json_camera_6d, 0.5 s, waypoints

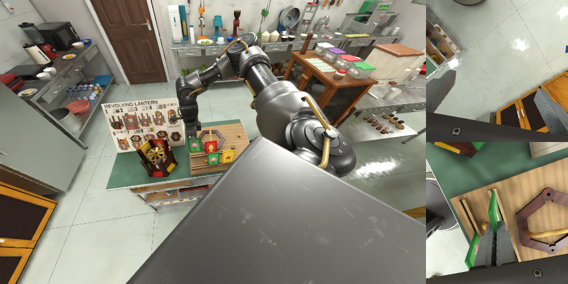R -103 -13 757, 0 66 75, -7 -75 65, 3. L -595 237 126, 0 63 78, -65 59 -48, 110. Base. Head -49 51. Camera 746, 0 -63 -78
{"right": {"position": [-0.103, -0.013, 0.757], "rotation": [-0.998, 0.051, -0.043, -0.066, -0.753, 0.655], "gripper": 0.003}, "left": {"position": [-0.595, 0.237, 0.126], "rotation": [0.760, 0.506, -0.408, -0.650, 0.591, -0.477], "gripper": 0.110}, "base": [0.000, 0.000, 0.000], "head": [-0.863, 0.892]}

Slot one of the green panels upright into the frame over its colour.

{"right": {"position": [-0.175, -0.060, 0.688], "rotation": [-0.859, -0.399, 0.321, 0.513, -0.658, 0.552], "gripper": 0.000}, "left": {"position": [-0.595, 0.238, 0.126], "rotation": [0.760, 0.506, -0.408, -0.650, 0.592, -0.477], "gripper": 0.110}, "base": [0.000, 0.000, 0.000], "head": [-0.862, 0.891]}
